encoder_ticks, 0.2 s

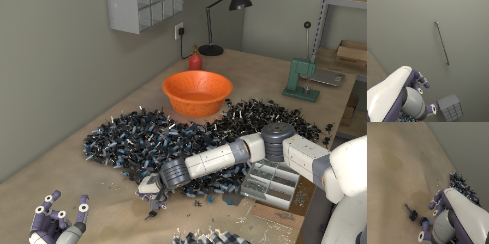R joints 73 42 -86 92 40 -70 53, 646 -239 33, -1 -24 -97, 100 2 -1, 18, tips 17 24 106, 17 70 107, 6 44 74, -10 40 66, -21 39 59. L joints 33 45 -18 124 37 -26 127, 562 148 423, 29 -90 33, -95 -31 0, 24, tips 15 -20 125, 15 -74 125, 6 -43 74, -10 -40 66, -21 -39 60. Torso joints 598. Base. Camera 142 476 908, 41 -74 -54, -87 -49 1
2881,2530,1064,3091,2503,1256,2651,18,17,24,106,17,70,107,6,44,74,-10,40,66,-21,39,59,2425,2561,1849,3464,2469,1752,3489,24,15,-20,125,15,-74,125,6,-43,74,-10,-40,66,-21,-39,60,598,0,0,2048

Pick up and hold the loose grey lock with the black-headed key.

2880,2588,1087,3077,2604,1380,2506,18,17,24,106,17,70,107,6,44,75,-10,40,66,-21,40,60,2425,2561,1849,3464,2469,1752,3489,24,15,-20,125,15,-74,125,6,-43,74,-10,-40,66,-21,-39,59,598,0,0,2048
